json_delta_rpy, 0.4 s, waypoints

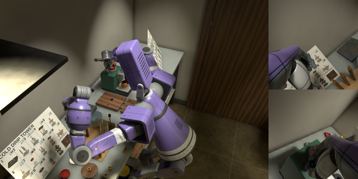R 565 -395 213, 0 0 -100, 37 -93 0, 12, tips 13 33 123, 24 62 125, 6 59 124, -10 40 63. L 418 251 384, 0 0 -100, -99 15 0, 43, tips 15 -18 124, 24 -75 126, 6 -76 125, -10 -40 66. Base. Camera -247 980 1313, 30 -71 -64, -92 -39 1

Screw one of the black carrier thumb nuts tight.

{"right": {"position": {"x": 1.4, "y": -2.7, "z": 0.5}, "rotation": {"roll": -0.1, "pitch": 0.1, "yaw": -2.4}, "grip": 0.21, "thumb": {"thumb_x": 2.8, "thumb_y": -5.2, "thumb_z": 1.4}, "index": {"index_x": -0.2, "index_y": 3.0, "index_z": 0.9}, "middle": {"middle_x": 0.2, "middle_y": 4.5, "middle_z": 1.2}, "ring": {"ring_x": 0.0, "ring_y": 0.0, "ring_z": 1.4}}, "left": {"position": {"x": 0.0, "y": -0.3, "z": 0.1}, "thumb": {"thumb_x": 0.1, "thumb_y": -0.9, "thumb_z": 0.0}, "index": {"index_x": 0.0, "index_y": 0.6, "index_z": 0.0}, "ring": {"ring_x": 0.0, "ring_y": 0.0, "ring_z": 0.1}}}
